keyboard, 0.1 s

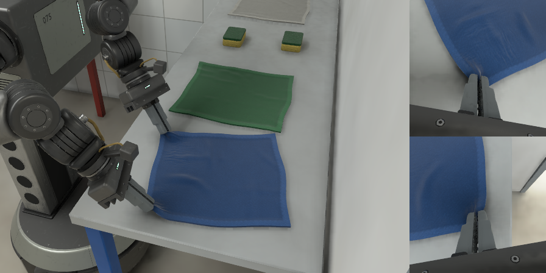R -116 587 500, 58 81 -1, -2 0 -100, 4. L -100 586 737, 46 79 -40, -66 0 -75, 4. Camera 1446, 0 64 77, 100 0 0

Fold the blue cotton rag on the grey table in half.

R> d7 r17 s1 x4 L> d7 r18 x4
